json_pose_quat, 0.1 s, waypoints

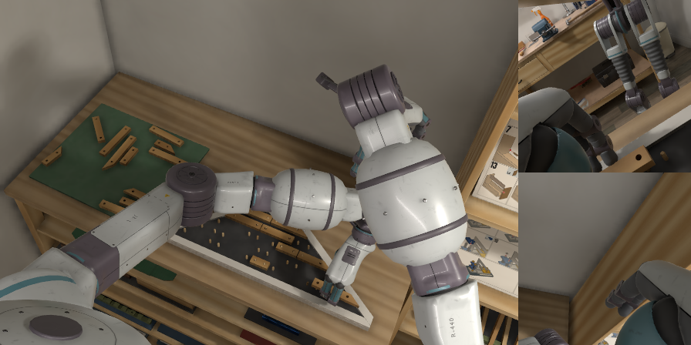R 716 60 568, 0 0 -100, 100 0 0, 119, tips 21 -14 152, 30 130 154, 6 130 155. L 678 58 59, -6 -1 -100, 91 42 -6, 19, tips 22 -38 153, 34 -77 155, 9 -77 155. Base. Camera 54 -342 1391, 41 48 -78, 78 -62 3
{"right": {"position": [0.716, 0.060, 0.568], "rotation": [0.001, -0.707, -0.707, -0.001], "gripper": 0.119, "thumb": [0.021, -0.014, 0.152], "index": [0.030, 0.130, 0.154], "middle": [0.006, 0.130, 0.155]}, "left": {"position": [0.678, 0.058, 0.059], "rotation": [0.022, -0.539, -0.842, 0.021], "gripper": 0.019, "thumb": [0.022, -0.038, 0.153], "index": [0.034, -0.077, 0.155], "middle": [0.009, -0.077, 0.155]}, "base": [0.000, 0.000, 0.000]}

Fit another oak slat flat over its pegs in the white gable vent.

{"right": {"position": [0.716, 0.061, 0.568]}, "left": {"position": [0.678, 0.058, 0.054], "rotation": [0.021, -0.539, -0.842, 0.019], "gripper": 0.004, "thumb": [0.022, -0.041, 0.152], "index": [0.033, -0.076, 0.154], "middle": [0.009, -0.076, 0.155]}}
